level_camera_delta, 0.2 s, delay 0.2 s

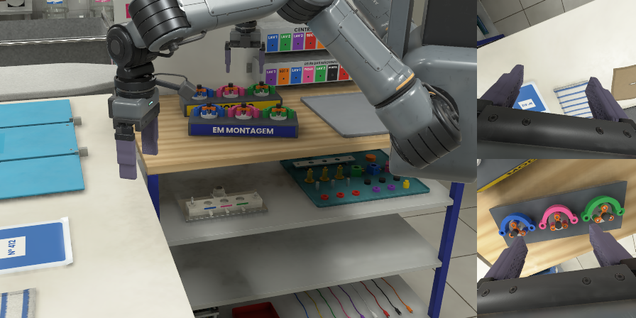R 30 567 1910, 0 100 0, 100 0 -2, 94. L -166 464 995, 0 100 0, -23 0 -97, 94. Base. Camera 770, 1 42 91, 100 -2 0

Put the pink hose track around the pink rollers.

done
